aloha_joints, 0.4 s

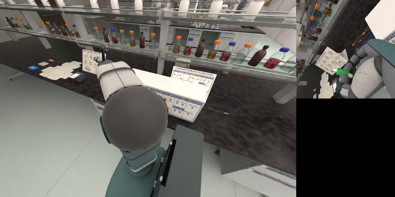R joints 38 -13 124 -4 120, 492 -314 1331, 99 -12 5, -7 -82 -56, 0, tips 17 35 106, 18 57 108, 6 45 62. Torso joints 642. Base. Head -66 46. Camera -27 99 1595, 29 -64 -72, -91 -41 0
[0.669, -0.235, 2.168, -0.063, 2.097, 0.01, 0.017, 0.035, 0.106, 0.018, 0.057, 0.108, 0.006, 0.045, 0.062, 0.642, 0.000, 0.000, 0.000, -1.149, 0.798]

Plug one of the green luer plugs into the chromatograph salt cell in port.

[0.662, -0.232, 2.165, -0.062, 2.097, 0.00, 0.019, 0.043, 0.102, 0.020, 0.050, 0.104, 0.006, 0.045, 0.062, 0.642, 0.000, 0.000, 0.000, -1.147, 0.798]
